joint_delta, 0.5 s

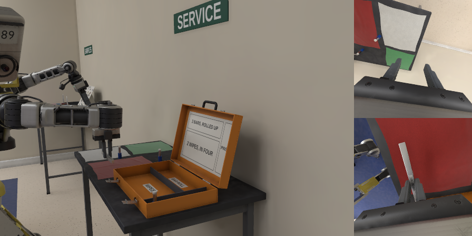R joints 84 40 -88 108 -94 90 -6, 413 -136 75, 0 0 -100, 96 -26 0, 12. L joints 111 53 -89 94 -86 87 -153, 520 251 271, 36 -10 -93, 26 96 0, 60. Torso joints 354. Base. Camera -260 -1393 450, 64 75 -16, 75 -66 -3

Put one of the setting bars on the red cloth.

R451423470432443453515488
